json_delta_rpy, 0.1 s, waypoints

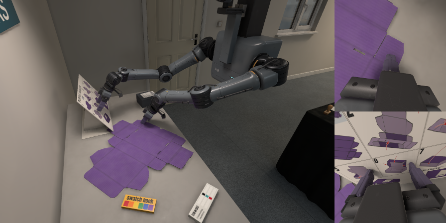R 776 -372 142, 57 -6 -82, -11 -99 -1, 94. L 527 -238 20, 43 -36 -83, -65 -76 -1, 0. Base. Camera 825 726 760, -38 -75 -55, -90 44 2

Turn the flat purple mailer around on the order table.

{"right": {"position": {"x": -8.0, "y": 2.8, "z": 0.0}, "rotation": {"roll": -0.4, "pitch": 0.7, "yaw": -1.1}}, "left": {"position": {"x": -9.8, "y": 4.9, "z": -13.1}, "rotation": {"roll": 1.0, "pitch": 1.5, "yaw": -0.3}, "grip": 0.05}, "base": {"forward": -0.2, "left": 0.6, "turn_left": 0.0}}
